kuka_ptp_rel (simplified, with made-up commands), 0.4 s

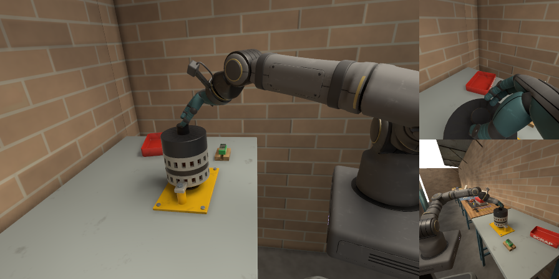R joints 82 -67 73 112 63 42 58, 531 145 206, 60 33 -73, 48 -87 0, 44, tips 13 11 104, 18 68 105, 4 68 105. Torso joints 457. Camera 203 611 390, 45 -80 -39, -88 -46 -7

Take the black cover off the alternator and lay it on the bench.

PTP_REL {A1 0.04, A2 0.01, A3 1.22, A4 0.53, A5 0.46, A6 -1.25, A7 0.00}
GRIP(30.4)
SET_thumb({thumb_x 0.0, thumb_y 4.1, thumb_z 0.0})
SET_index({index_x 0.0, index_y -6.2, index_z 0.0})
SET_middle({middle_x 0.0, middle_y -6.3, middle_z 0.0})
